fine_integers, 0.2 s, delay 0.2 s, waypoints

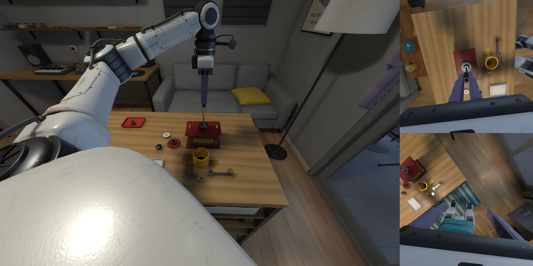R 370 -40 435, 0 0 -100, 0 -100 0, 128. L 481 416 241, 0 0 -100, -69 -72 0, 14. Base. Head 47 42. Camera 127 61 505, 51 54 -67, 73 -68 0
36993,-3974,43482,31414,4,-11,12800,48132,41560,24109,29123,-11757,-42,1380,0,0,0,8210,7324

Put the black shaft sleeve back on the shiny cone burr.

37051,-4003,43490,31415,3,-8,12800,48128,41556,23084,29171,-11747,3,0,-2,3,-6,8148,7296
